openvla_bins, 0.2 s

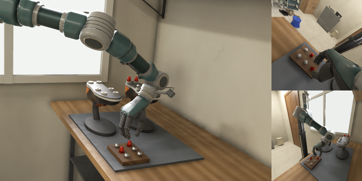R -12 159 1229, -9 97 24, -79 8 -61, 30, tips 15 25 125, 23 69 126, 6 69 126, -10 40 66, -21 39 60. Base. Camera 533, 10 -96 -25

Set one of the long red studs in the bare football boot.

125 133 130 128 129 128 79 128 128 128 128 128 128 128 128 128 128 128 128 128 128 128 128 128 128
